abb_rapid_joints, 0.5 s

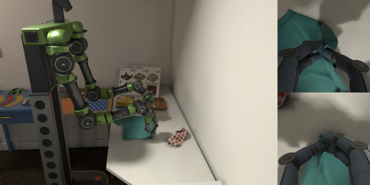R joints -17 8 92 6 -54 163, 591 -65 46, 14 -4 -99, -86 -50 -10, 0, tips 0 -5 141, 12 7 144, -12 6 144. L joints -4 7 100 17 -65 148, 596 165 89, 14 4 -99, 84 -53 10, 0, tips 0 5 141, 12 -7 144, -12 -7 144. Torso joints 641. Base. Camera 427 -1431 914, 5 92 -38, 100 -5 0
T_ROB_R: MoveAbsJ [-17.1,8.4,91.8,6.2,-54.3,163.4], vmax, fine, tool0;
T_ROB_R: g_MoveTo 0.0;
T_ROB_R: Set_thumb [0.0,-5.1,140.7];
T_ROB_R: Set_index [11.5,6.7,144.1];
T_ROB_R: Set_middle [-11.5,6.3,143.8];
T_ROB_L: MoveAbsJ [-3.7,7.3,100.4,17.3,-64.5,148.3], vmax, fine, tool0;
T_ROB_L: g_MoveTo 0.0;
T_ROB_L: Set_thumb [0.0,5.1,140.7];
T_ROB_L: Set_index [11.5,-7.3,144.1];
T_ROB_L: Set_middle [-11.5,-7.1,143.9];
Set_torso [640.6];
Set_base [0.0,0.0,0.0];

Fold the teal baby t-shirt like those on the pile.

T_ROB_R: MoveAbsJ [-18.4,2.1,96.7,5.2,-45.3,161.7], vmax, fine, tool0;
T_ROB_R: Set_thumb [0.0,11.9,131.2];
T_ROB_R: Set_index [11.5,-9.0,136.6];
T_ROB_R: Set_middle [-11.5,-9.6,135.7];
T_ROB_L: MoveAbsJ [-3.7,-4.7,110.5,19.9,-54.4,143.9], vmax, fine, tool0;
T_ROB_L: g_MoveTo 0.1;
T_ROB_L: Set_thumb [0.0,-12.7,130.6];
T_ROB_L: Set_index [11.5,8.8,136.1];
T_ROB_L: Set_middle [-11.5,8.1,136.3];
